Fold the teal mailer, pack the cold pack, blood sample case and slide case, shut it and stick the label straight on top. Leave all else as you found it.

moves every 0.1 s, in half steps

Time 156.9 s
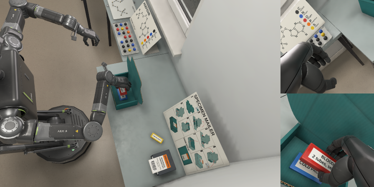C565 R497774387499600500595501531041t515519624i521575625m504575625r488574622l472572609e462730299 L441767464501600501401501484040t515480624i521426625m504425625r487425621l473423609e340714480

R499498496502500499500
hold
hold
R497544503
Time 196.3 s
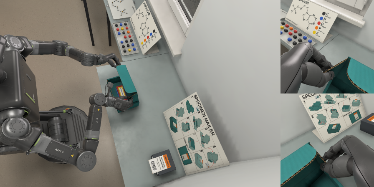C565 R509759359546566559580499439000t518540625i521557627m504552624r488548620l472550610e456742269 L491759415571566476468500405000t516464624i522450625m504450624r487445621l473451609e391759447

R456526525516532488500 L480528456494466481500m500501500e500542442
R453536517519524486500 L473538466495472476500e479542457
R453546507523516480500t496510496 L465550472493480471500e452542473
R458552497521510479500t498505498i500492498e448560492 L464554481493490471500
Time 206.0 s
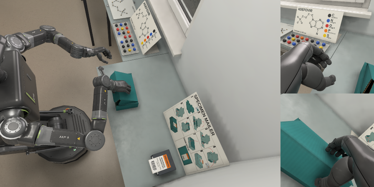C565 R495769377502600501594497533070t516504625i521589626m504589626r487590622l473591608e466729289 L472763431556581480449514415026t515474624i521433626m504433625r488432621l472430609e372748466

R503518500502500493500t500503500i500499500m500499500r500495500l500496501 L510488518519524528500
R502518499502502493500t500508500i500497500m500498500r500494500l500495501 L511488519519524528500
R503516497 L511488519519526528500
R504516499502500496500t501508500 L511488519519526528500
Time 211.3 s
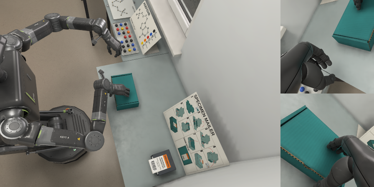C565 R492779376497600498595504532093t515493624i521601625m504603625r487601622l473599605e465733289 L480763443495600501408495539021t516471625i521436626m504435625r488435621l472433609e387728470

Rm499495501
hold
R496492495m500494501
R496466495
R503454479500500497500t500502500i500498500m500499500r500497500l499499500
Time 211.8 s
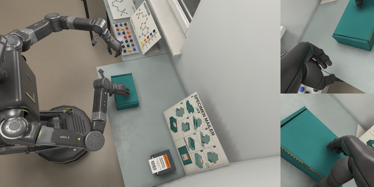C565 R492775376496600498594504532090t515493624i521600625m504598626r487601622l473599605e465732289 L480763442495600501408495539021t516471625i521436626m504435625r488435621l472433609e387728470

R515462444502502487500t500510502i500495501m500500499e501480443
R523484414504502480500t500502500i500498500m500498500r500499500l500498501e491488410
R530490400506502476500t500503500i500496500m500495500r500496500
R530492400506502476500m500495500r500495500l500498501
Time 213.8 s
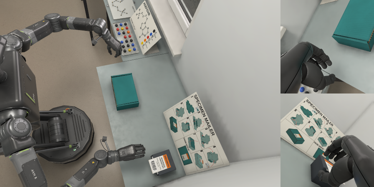C565 R526774283571570511567429521038t515521624i521574625m504574625r487574622l473577610e428720223 L480763442495600502408495539021t516471625i521436626m504435625r488435621l472433609e387728470

R538528398506502471500t500507499i500495500m500498500l500497500e497516503
R538528398506502471500t500501500i500498500m500499500r500498500l500499500
R538526401506502471500t500504500i500498500m500499500r500498500l500497500
R529522424506502479500t501514496i500492498m500495499r500498500
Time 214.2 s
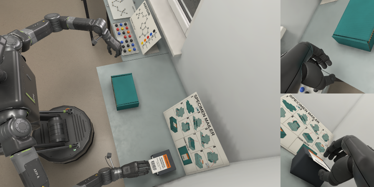C565 R535779263583555513553417517030t515525624i521570625m504571625r487571622l473574610e428724225 L480763442495600502408495539021t516471625i521436626m504435625r488435621l472433609e387728470

R514512458504500489500t500501500i500499500m499500500
Rt501509498i500494499m500497500
Rt499492502i500504501m500500501
hold
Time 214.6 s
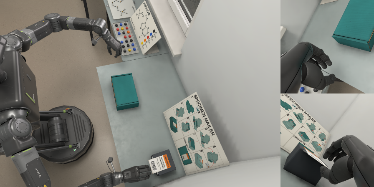C565 R536780260584553514550415516020t516532623i521565624m504569625r487570622l473572610e429727226 L480763442495600502408495539021t516471625i521436626m504435625r488435621l472433609e387728470

L498498501
hold
R497496503
hold
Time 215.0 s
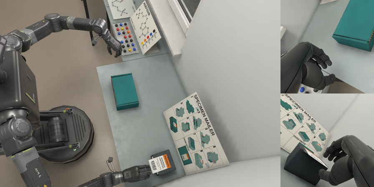C565 R536780260584553513550415517029t515525624i521569625m504569625r487570622l473572610e429727226 L480763442495600502408495539021t516471625i521436626m504435625r488435621l472433609e387728470

hold
R498496501
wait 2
R518500508
R536504514
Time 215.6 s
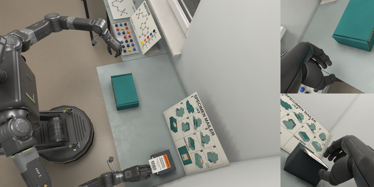C565 R538781261584553513551415516029t515525624i521569625m504569625r487570622l473572610e429727226 L480762442495600502408495539021t516471625i521436626m504435625r488435621l472433609e387728470

R548508519
R546506516
R529502512
hold
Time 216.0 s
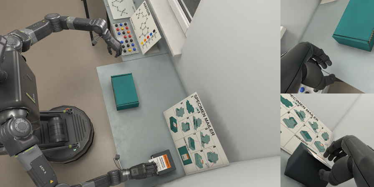C565 R546782264584553514551415517029t515525624i521570625m504569625r487570622l473572610e434732232 L481763442495600502408495539021t516471625i521436626m504435625r488435621l472433609e387728470

hold
Rt500502500i500498500m500497500r500497500l500498500
Rt500504500i500496500m500495500r500495500l500496500
Rt500504500i500496500m500495500r500495500l500495500
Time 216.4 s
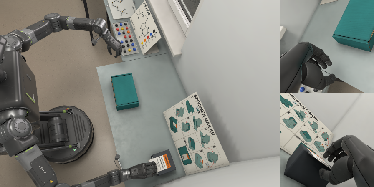C565 R545782264584553513550415516025t515526624i521568625m504567625r487567622l473570610e434732232 L480763442495600502408495539021t516471625i521436626m504435625r488435621l472433609e387728470

Rt500504500i500496500m500495500r500495500l500495500
Rt500503500i500496500m500495500r500495500l500495500
Rt500503500i500496500m500495500r500495500l500494500
Rt500503500i500496500m500495500r500495500l500494500
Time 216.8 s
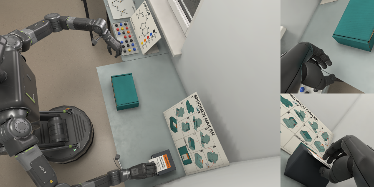C565 R545782264584553513550415516014t515531624i521562625m504560626r487560622l473563610e434732232 L480763442495600502408495539021t516471625i521436626m504435625r488435621l472433609e387728470

Rt500503500i500495500m500495500r500495500l500494500
Rt500504500i500495500m500494500r500495500l500494500
Rt500504500i500495500m500494500r500494500l500494500
Rt500504500i500495500m500495499r500495500l500495500
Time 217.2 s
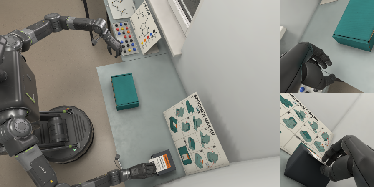C565 R545782264584553513550415516004t515535624i521556625m504554626r487554622l473555610e434732232 L480763442495600502408495539021t516471625i521436626m504435625r488435621l472433609e387728470

Rt500504500i500495500m500499499
Rt500499500i500495500
Rt500504499i500498499m500497499r500496500l500496500
Rt501506498i500498498
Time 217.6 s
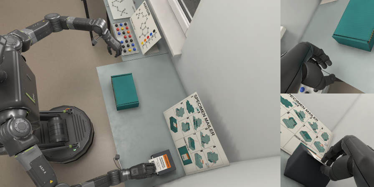C565 R545782264584552513550415516002t515536624i521554626m504553625r487550622l472551610e434732232 L480763442495600502408495539021t516471625i521436626m504435625r488435621l472433609e387728470

Rt501507498i500497498m500496499
R498496501r500498499l500498499
R501476502
R504452502
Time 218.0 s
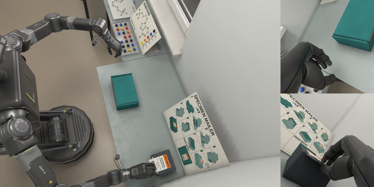C565 R546780264584553513550415517000t515538624i521552625m504551625r487548622l473549609e434732231 L480763442495600502408495539021t516471625i521436626m504435625r488435621l472433609e387728470

R511434504
R512430505t500503499
R510430505
R505432503
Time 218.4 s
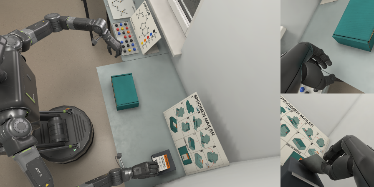C565 R548767265584553513551415517000t516539623i521552625m504550625r487547621l473549609e433726228 L480763442495600502408495539021t516471625i521436626m504435625r488435621l472433609e387728470

R500434503
R494440500499500498500
R493458501
hold
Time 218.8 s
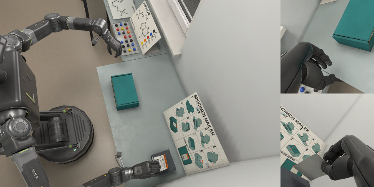C565 R548757265584552513550415517000t516539623i521552625m504550625r487547621l473549609e431721225 L480763442495600502408495539021t516471625i521436626m504435625r488435621l472433609e387728470

hold
hold
R480498544e504496502
R463498588500502500500
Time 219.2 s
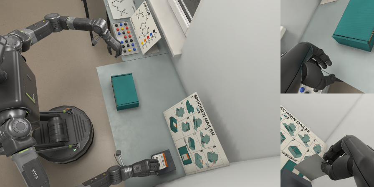C565 R546758269584552513550415517000t516539623i521552625m504550625r487547621l473549609e431721225 L481762442495600502408495539021t516471625i521436626m504435625r488435621l472433609e387728470

R451496617500504500500t499502499i500498499
R449496618
R449496618500502500500
R451496617500502500500
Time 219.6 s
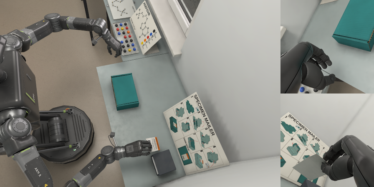C565 R536757292584553511551415516000t515539623i521552624m504550625r487547621l473549609e433724228 L480763442495600502408495539021t516471625i521436626m504435625r488435621l472433609e387728470

R452498616500502500500e533534535
R452498616500502500500e538538544 Le500494503
R452496616500502500500e539542551
R451496617500504500500e538550562
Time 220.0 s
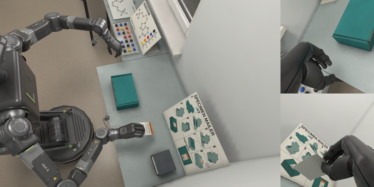C565 R527757315584553510551415514000t515539623i521552624m504550625r487547621l473549609e440732236 L480763442495600502408495539021t516471625i521436626m504435625r488435621l472433609e387727471

R451498614e536552569
R451498614e536552578
R451498614500502500500e534552585
R452496616e532552594
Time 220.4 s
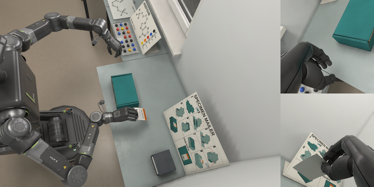C565 R518757337585553508552415514000t515539623i521552624m504550625r487547621l473549609e447742251 L480763442495600502408495539021t516471625i521436626m504435625r488435621l472433609e387727471

R452496616500504500500e528550603
R451498614e524548609
R453498613e518542612
R454500612502502499500e511536613
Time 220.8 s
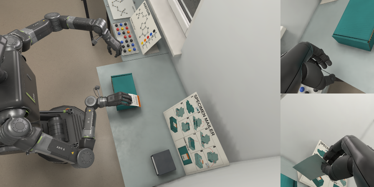C565 R508757360585553506552415513000t515539623i521552624m504550625r487547621l473549609e451751271 L480763442495600502408495539021t516471625i521436626m504435625r488435621l472433609e387727471

R463504607e504528611
R469510599e499522602
R472514593e493518596
R473516585e490514586
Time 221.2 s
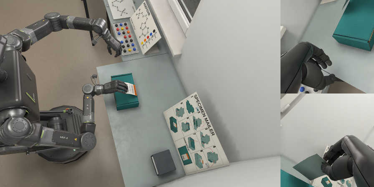C565 R502760380585552506552415512000t515539623i521552624m504550625r487547621l473549609e451756292 L480763443495600501408495539021t516471625i521436626m504435625r488435621l472433609e387727471

R477522559
R479530531
R474538504
R468536494
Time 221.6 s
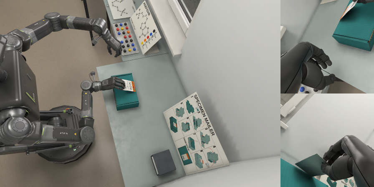C565 R498766386585552506551415512000t515539623i521552624m504550625r487547621l473549609e448759300 L480763443495600501408495539021t516471625i521436626m504435625r488435621l472433609e387727471

R467534489
R474528491
R478528493
R482524495
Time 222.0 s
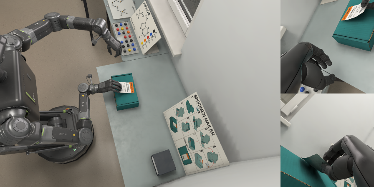C565 R493772385585552506551415512000t515539623i521552624m504550625r487547621l473549609e444763299 L480763443495600501408495539021t516471625i521436626m504435625r488435621l472433609e387727471

R482524495
R485520495
R490512495
hold
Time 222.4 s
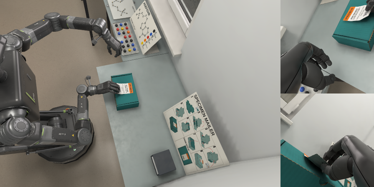C565 R490776384585552506551415512000t515539623i521552624m504550625r487547621l473549609e442765299 L480763443495600501408495539021t516471625i521436626m504435625r488435621l472433609e387727471

hold
hold
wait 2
R500498494
Re507494499
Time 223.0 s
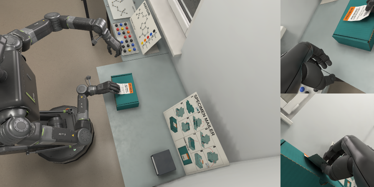C565 R490776384585552506551415512000t515539623i521552624m504550625r487547621l473549609e442765299 L480763443495600501408495539021t516471625i521436626m504435625r488435621l472433609e387727471

hold
Rt499502500i500498499m501498499
hold
hold
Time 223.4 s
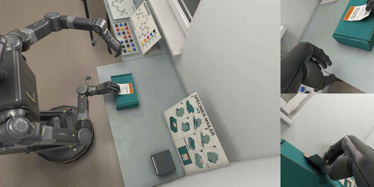C565 R491776384585552506552415512000t515538624i521552624m505550625r487547621l473549609e443764298 L480763443495600501408495539021t516471625i521436626m504435625r488435621l472433609e387727471

Rt501512496i499494498m500496498r501499500 L520504456502502499500
Rt502524490i499487495m500492496r501497499 L540512415502506499500
Rt504534482i498481491m500489494r501496498 L555518383501508502500
L555518386501506502500
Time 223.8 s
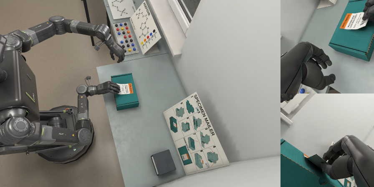C565 R490776384585552506551415512000t515540624i522551624m504550625r488546621l473549609e443764298 L485764433495600502409495541021t516471625i521436626m504435625r488435621l472433609e396729465

Rt504533482i497481490m502488493 L553518385500506500500
Rm503487493 L553516387500506497500
L553516387502506499500
Ri498480490m501488494 L552518389502506499500e566502427
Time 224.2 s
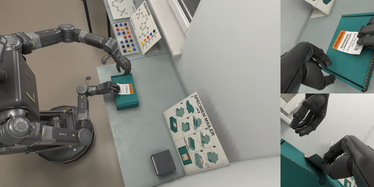C565 R491776384585552506551415512000t515541623i521551624m506549625r488545620l473549609e443764299 L498769408495600503411494546021t516471625i521436626m504435625r488435621l472433609e410732452

L546532391e558506423
L538542401500504497500e545512427
L521536436
L508522472
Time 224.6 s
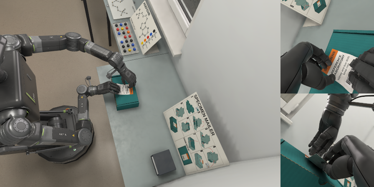C565 R491776383585552506551415512000t515541623i521550625m502549625r488544620l473549609e443764299 L506776390495600503413494548021t516471625i521436626m504435625r488435621l472433609e420733439

L499512496
L497508500
Ri498480489m503488493 L497508500500500500500
Rt503525488i498485492m503490494r500499500 L500508500
